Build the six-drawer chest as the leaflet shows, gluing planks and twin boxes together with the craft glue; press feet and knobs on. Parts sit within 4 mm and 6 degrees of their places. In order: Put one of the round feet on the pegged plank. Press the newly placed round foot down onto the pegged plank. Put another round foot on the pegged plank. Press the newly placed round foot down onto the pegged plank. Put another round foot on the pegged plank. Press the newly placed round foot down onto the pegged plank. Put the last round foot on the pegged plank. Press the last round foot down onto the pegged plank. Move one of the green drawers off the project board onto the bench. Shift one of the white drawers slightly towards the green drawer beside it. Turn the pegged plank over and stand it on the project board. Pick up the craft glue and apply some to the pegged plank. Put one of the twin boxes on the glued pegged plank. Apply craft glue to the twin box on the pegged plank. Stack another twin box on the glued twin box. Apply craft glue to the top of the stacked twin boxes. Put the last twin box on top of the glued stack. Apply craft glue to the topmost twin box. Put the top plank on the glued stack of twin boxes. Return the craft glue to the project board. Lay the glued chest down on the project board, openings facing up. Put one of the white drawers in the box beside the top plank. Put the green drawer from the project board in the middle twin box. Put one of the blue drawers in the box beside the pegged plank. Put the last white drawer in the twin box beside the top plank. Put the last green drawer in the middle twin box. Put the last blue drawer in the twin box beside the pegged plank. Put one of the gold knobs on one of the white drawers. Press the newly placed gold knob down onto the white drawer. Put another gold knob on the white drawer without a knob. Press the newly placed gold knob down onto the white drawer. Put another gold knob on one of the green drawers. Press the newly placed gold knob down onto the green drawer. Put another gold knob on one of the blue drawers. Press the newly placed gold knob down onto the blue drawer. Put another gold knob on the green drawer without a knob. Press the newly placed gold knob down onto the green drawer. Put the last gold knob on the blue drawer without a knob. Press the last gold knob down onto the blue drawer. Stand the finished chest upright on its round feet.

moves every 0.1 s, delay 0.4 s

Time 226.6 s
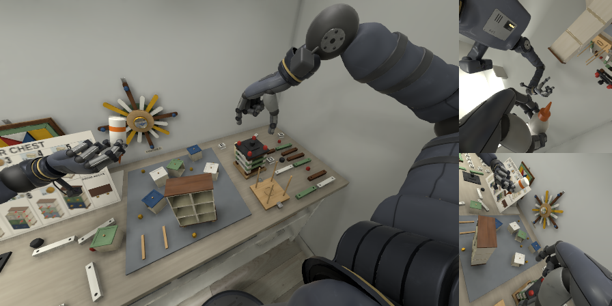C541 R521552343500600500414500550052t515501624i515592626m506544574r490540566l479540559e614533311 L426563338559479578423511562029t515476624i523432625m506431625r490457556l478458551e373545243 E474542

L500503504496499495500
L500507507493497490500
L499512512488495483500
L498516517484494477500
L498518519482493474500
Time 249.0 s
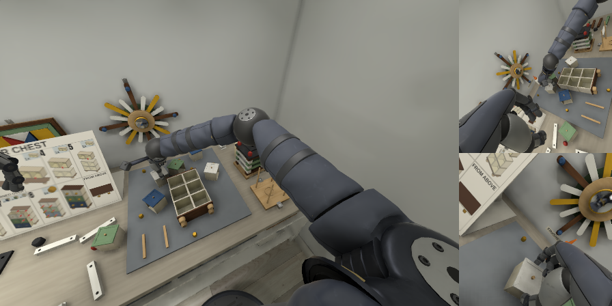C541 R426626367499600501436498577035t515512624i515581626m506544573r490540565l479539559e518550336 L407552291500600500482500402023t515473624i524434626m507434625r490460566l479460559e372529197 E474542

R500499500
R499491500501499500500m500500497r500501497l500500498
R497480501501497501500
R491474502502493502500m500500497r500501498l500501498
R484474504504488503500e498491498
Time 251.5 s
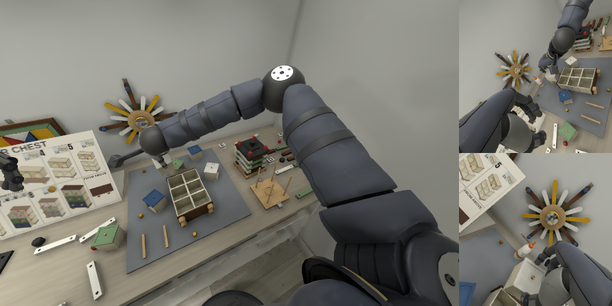C541 R441597358498598521443481580035t516513624i515580626m506545562r490542556l478541551e532528337 L407552291500600500482500402023t515473624i524434626m507434625r490460566l479460559e372529197 E474542

R501501500
hold
hold
R500501500500500499500
R500504500500500498500
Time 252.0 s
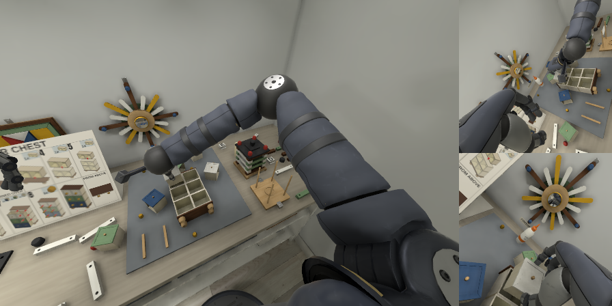C541 R447608353504598520454484587035t516512624i515580625m506545562r490543556l478541551e530532338 L407552291500600500482500402023t515473624i524434626m507434625r490460566l479460559e372528197 E474542

R499505499499500498500
R499504497498500500500
R499503497497500501500
R500503500496500501500
R501503503495500502500
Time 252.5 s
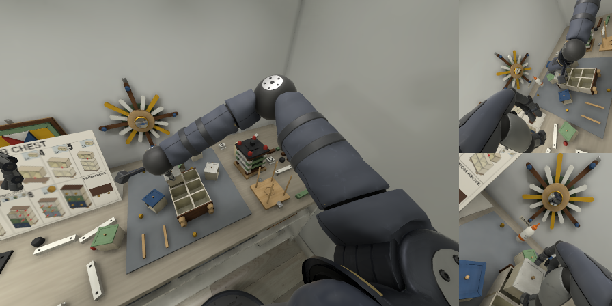C541 R447609353505598520454485587035t516512624i515580625m506545562r490543556l478541551e529532338 L407552291500600500482500402023t515473624i524434626m507434625r490460566l479460559e372528197 E474542

R502504504494500502500
R502504505494500502500
R501504504495500502500
R501504504495500502500
R502504504495500502500e506502502
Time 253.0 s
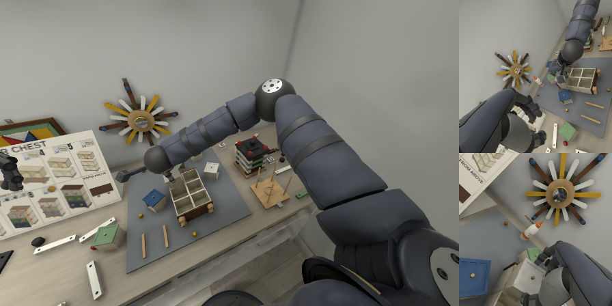C541 R447611353505599514454490588035t516512624i515580625m506545562r490543556l478541551e530534339 L407552291500600500482500402023t515473624i524434626m507434625r490460566l479460559e372528197 E474542

R502504504496500501500
R501505502498500501500
R500506500
R500506500
R500506500
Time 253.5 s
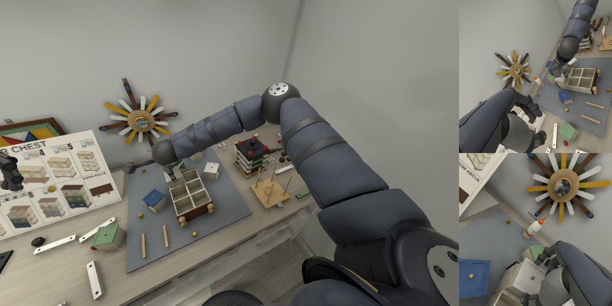C541 R448614355501600504454497589035t516512624i515580625m506545562r490543556l478541551e534536340 L407552291500600500482500402023t515473624i524434626m507434625r490460566l479460559e372528197 E474542

R500506500
R501505500
R501505500
R500506500
R500506500
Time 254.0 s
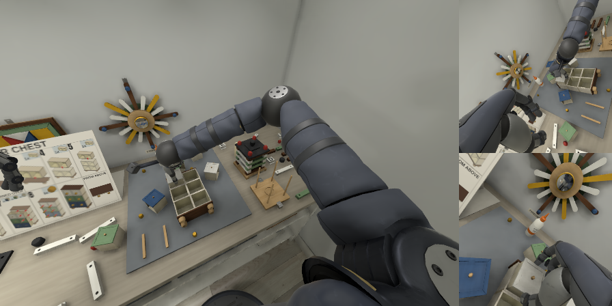C541 R448617355500600502454498589035t516512624i515580625m506545562r490543556l478541551e534538341 L407552291500600500482500402023t515473624i524434626m507434625r490460566l479460559e372528197 E474542

R500505500
R500505500
R500505500
R500505500
R500506500
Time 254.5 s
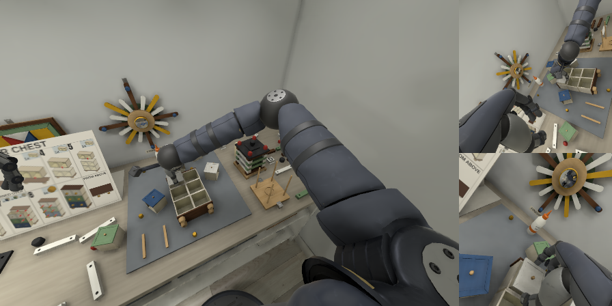C541 R448620355500600502454498589035t516512624i515580625m506545562r490543556l478541551e534541341 L407552291500600500482500402023t515473624i524434626m507434625r490460566l479460559e372528197 E474542

hold
Rt500513499i501488499
Rt500506500i501495500
Rt500499500i500501500
R500501500t500498500i500502500
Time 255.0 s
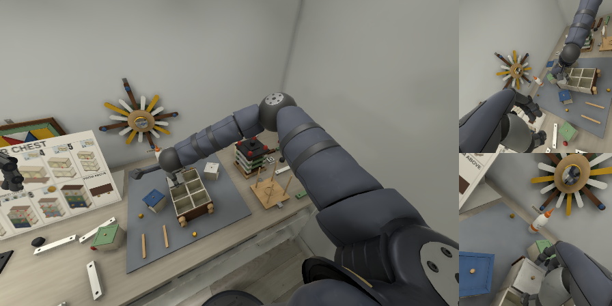C541 R448623355500600502454498589035t516512624i515580625m506545562r490543556l478541551e533543341 L407552291500600500482500402023t515473624i524434626m507434625r490460566l479460559e372528197 E474542

Rt500497500i500503500
R500501500499500499500t500497500i500504500
Rt500496500i500506500m500499504r500499502l500499502
R500500500500500500500t500498500i500506500m500499506r500498506l501498505
Ri500505500m500500506r500499504l500499504
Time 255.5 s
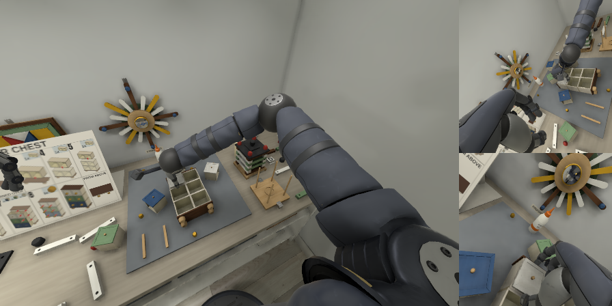C541 R448623355500600502454498589038t516510625i515581625m506545562r490543556l478541551e533543341 L407552291500600500482500402023t515473624i524434626m507434625r490460566l479460559e372528197 E474542

Ri500501500m500500506r500498504
Ri500499500m500500506r500499505l500500502
hold
Rr500501503
Rm500500501r500500502l501500502
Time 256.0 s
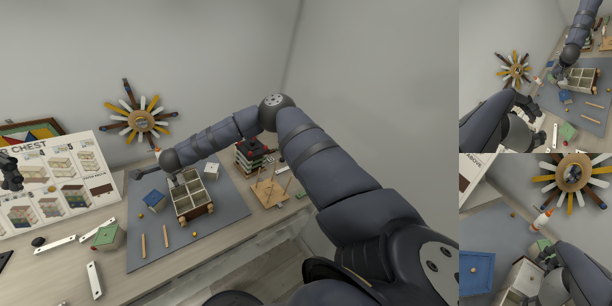C541 R448623355501600502454499589045t516506625i515588625m506544568r490541560l478540555e533543341 L407552291500600500482500402023t515473624i524434626m507434625r490460566l479460559e372528197 E474542

R500492501500501500500r500500501e500493499
R499481503500503500500t500498500i500502500e500486498
R497477512500511500500i500503500l500500501e492487496
R493481524500520500500
R490487532500527500500i500501500
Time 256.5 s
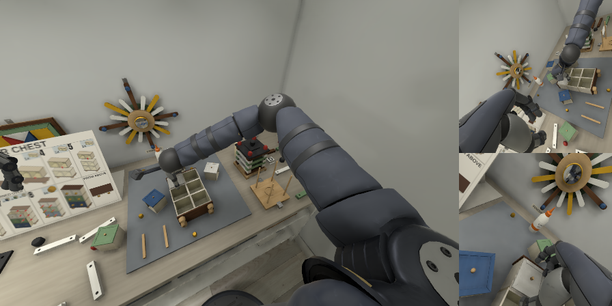C541 R448623355501600502454499589044t516506625i515587625m506544574r490540565l478540557e533543341 L407552291500600500482500402023t515473624i524434626m507434625r490460566l479460559e372528197 E474542

R489492536500531500500t500499500
R489495535501531501500
R491496533501529501500
R494496525501522500500
R496497516501514500500
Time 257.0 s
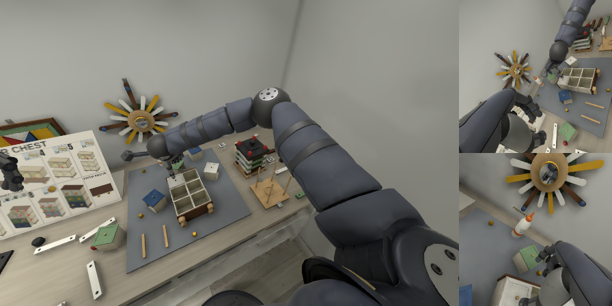C541 R445614365501600501480499598047t515505625i515590625m506544574r490540566l478540559e527539339 L407552291500600500482500402023t515473624i524434626m507434625r490460566l479460559e372528197 E474542

R498498509501508500500
hold
hold
R501512500e501510501
R501522501e501521502
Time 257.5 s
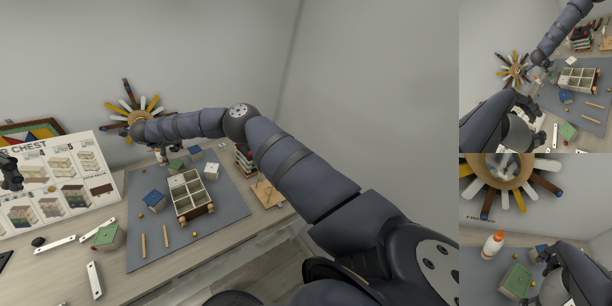C541 R441612379501600501525499597048t515504625i515590625m506544574r490540566l478540559e511546333 L407552291500600500482500402023t515473624i524434626m507434625r490460566l479460559e372528197 E474542

R500526501e501524501
R500523501e501521499
R500519500e501520499
R501514501e502516499
R501510500e501513500
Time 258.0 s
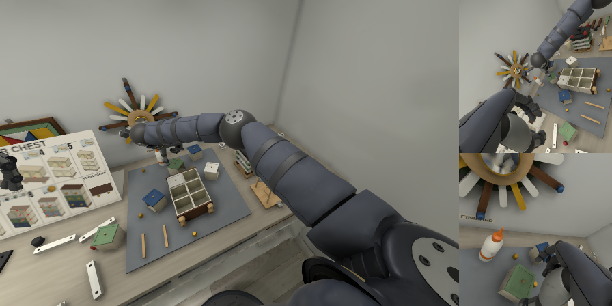C541 R441616380501600502528498596048t515504625i515590625m506544574r490540566l478540559e510551332 L407552291500600500482500402023t515473624i524434626m507434625r490460566l479460559e372528197 E474542

hold
R500499500
Rt500503500i500496500
Rt500504500i500495500
hold
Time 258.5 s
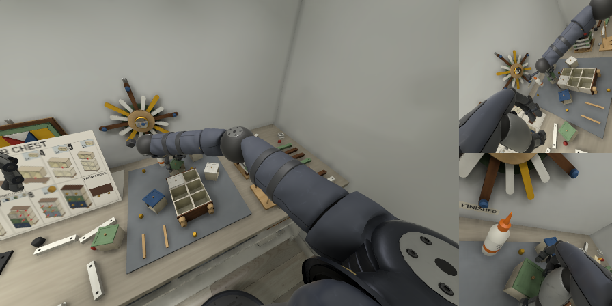C541 R441625381501600502528498596048t515504625i515590625m506544574r490540566l478540559e510560332 L407552291500600500482500402023t515473624i524434626m507434625r490460566l479460559e372528197 E474542

Rt500504500i500495500
Ri500495500
Rt500503500i500495500
Rt500499500i500499500
Rt500504500i500496500
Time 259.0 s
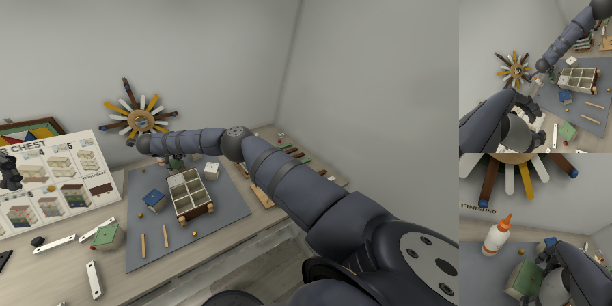C541 R441625381501600502528498596041t515508625i515584625m506544574r490540566l478540559e510560332 L407551291500600500482500402023t515473624i524434626m507434625r490460566l479460559e372528197 E474542

Rt500510499i501491499m500500497r500500497l501500498
Rt500514499i501488499
Ri501488499m500500497r500500497l501500497
Rt501514499i501486499m500500497r500500497
Rm500500497r500500497l500500498
Ri501486498m500500497r500500497l500500498
Rm500500497r500500497l500501498
R500498500500499500500
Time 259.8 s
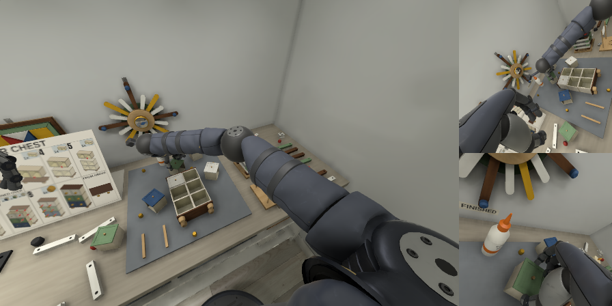C541 R441625381501600502528498596037t515510624i515581625m506544571r490540563l479540557e510560332 L407551291500600500482500402023t515473624i524434626m507434625r490460566l479460559e372528197 E474542

R501487500500497500500m500500497r500501498l500501498
R501476501500493500500
R502474501500486499500
R503478501500480498500m500501498r500501499l500501498
R504482501500474497500
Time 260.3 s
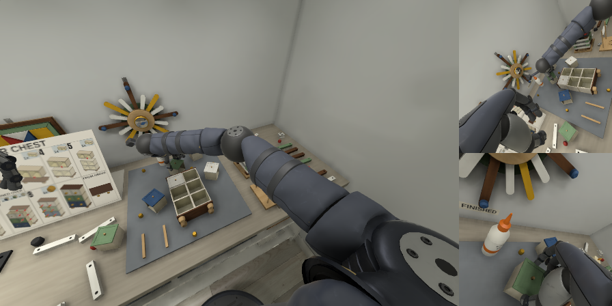C541 R441625381501600502527498596037t515510624i515580625m506544566r490540559l479540553e510560332 L407551291500600500482500402023t515473624i524434626m507434625r490460566l479460559e372528197 E474542

R505484500500471496500e528486512
R506486498500472497500r499501499e529485510
R506488497500474498500
R507490494500473497500
R507487492500471497500r500501499
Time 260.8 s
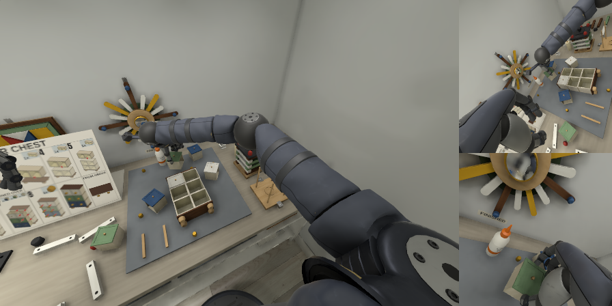C541 R442613381503600503498497600037t516510624i515580625m506545563r490541557l478542551e520552337 L407551291500600500482500402023t515473624i524434626m507434625r490460566l479460559e372528197 E474542

R509490491500472497500
R510492490500475497500e524493504
R511493487500473497500
R512493485500470497500
R512495484500472497500
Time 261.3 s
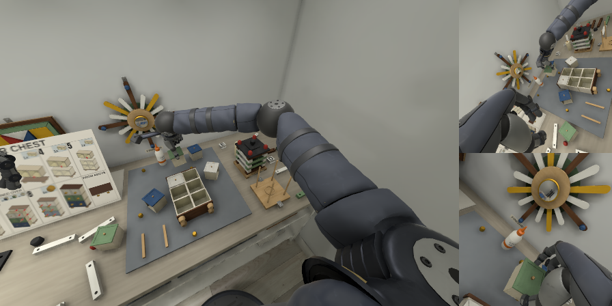C541 R446606379507600506448499585037t516510624i515580625m506545563r490542556l478542550e535547342 L407551291500600500482500402023t515473624i524434626m507434625r490460566l479460559e373528197 E474542

R512496484500475497500
R514497481500473497500
R515497478500471497500
R516498476500472497500e517502500
R516499476500473497500e516500499
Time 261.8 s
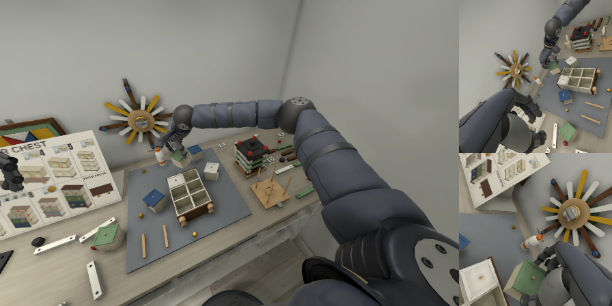C541 R452603372508599511412502548037t516510624i515580625m506545563r490543556l478542550e548546343 L407552291500600500482500402023t515473624i524434626m507434625r490460566l479460559e372529197 E474542

R519500472500471496500
R521502468500469496500
R519504471499472497500
R516509476499477497500
R510514485500486498500
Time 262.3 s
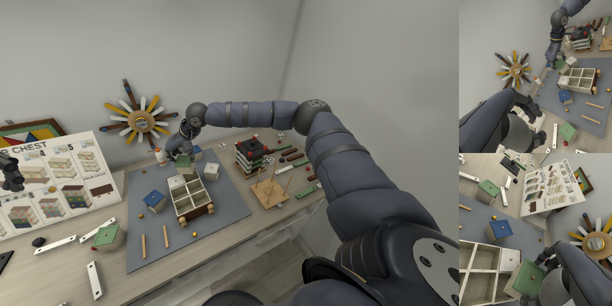C541 R459602360507599516400507500037t516510624i515580625m506545563r490543556l478542550e558547343 L407552291500600500482500402023t515473624i524434626m507434625r490460566l479460559e372529197 E474542

R504517494500494499500
R501513498
hold
hold
hold
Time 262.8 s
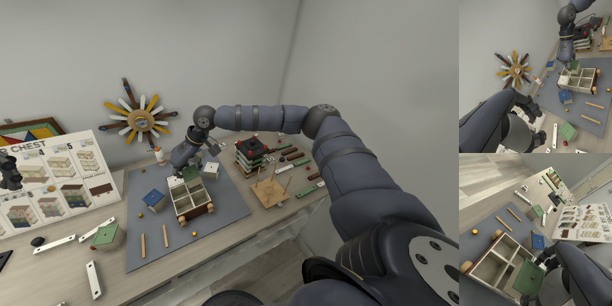C541 R468605347504598518411512457037t516510624i515580625m506545563r490543556l478542550e564551343 L407551291500600500482500402023t515473624i524434626m507434625r490460566l479460559e372528197 E474542

R500501500500500499500
R499503500
R499505500
R499504498498500500500
R499503497497500501500
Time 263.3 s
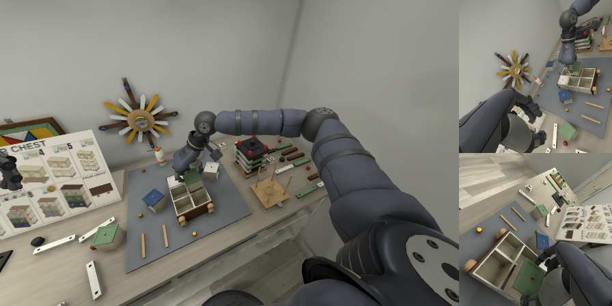C541 R468608346504598518411512455037t516510624i515580625m506545563r490543556l478542550e564553343 L407551291500600500482500402023t515473624i524434626m507434625r490460566l479460559e372528197 E474542

R500503499496500502500
R501504502495500502500
R501504504495500502500
R501504505495500502500e503505499
R502504504494500502500e503505499
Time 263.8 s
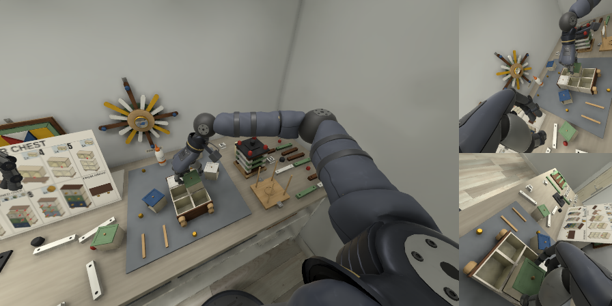C541 R468610345505599516412512455037t516510624i515580625m506545563r490543556l478542550e564554343 L407551291500600500482500402023t515473624i524434626m507434625r490460566l479460559e372528197 E474542

R502504504494500502500e500504500
R501505504495500501500e499506500
R501504504496500501500
R501505502497500501500
R501506501
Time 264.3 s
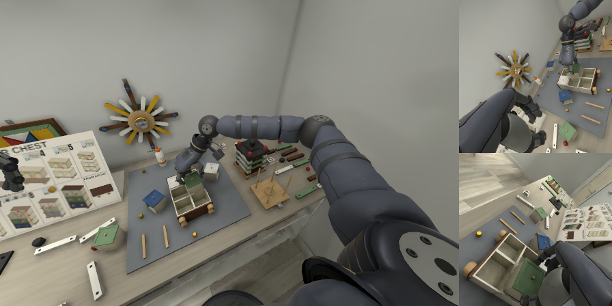C541 R468613347501600506411504454037t515510624i515580625m506545563r490543556l478542550e565559342 L407552291500600500482500402023t515473624i524434626m507434625r490460566l479460559e372529197 E474542

R500505500
R500505499
R500506500
R500506500
R500506500
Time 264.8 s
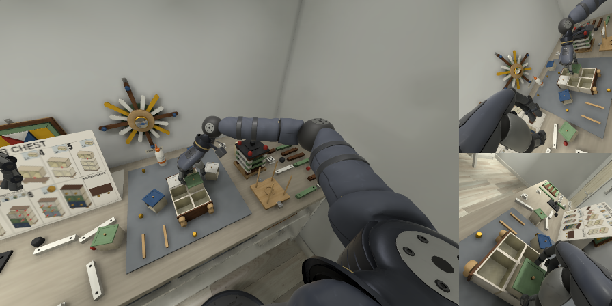C541 R469615348499600499411499454037t515510624i515580625m506545563r490543556l478542550e565561342 L407552291500600500482500402023t515473624i524434626m507434625r490460566l479460559e372528197 E474542

R501505500
R501505500
R500506500
R500506500
R500506500
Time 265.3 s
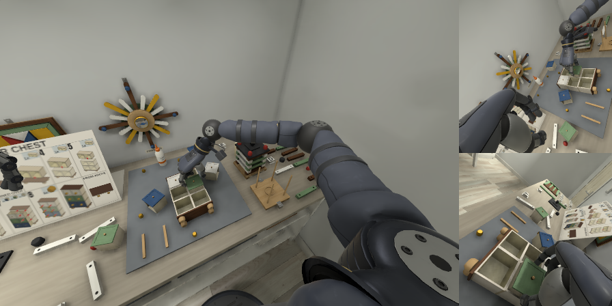C541 R469618348499600499411499454037t515510624i515580625m506545563r490543556l478542550e565562342 L407552291500600500482500402023t515473624i524434626m507434625r490460566l479460559e372528197 E474542

R500506500
R500505500
R501504500
hold
Rt500507500i500494500
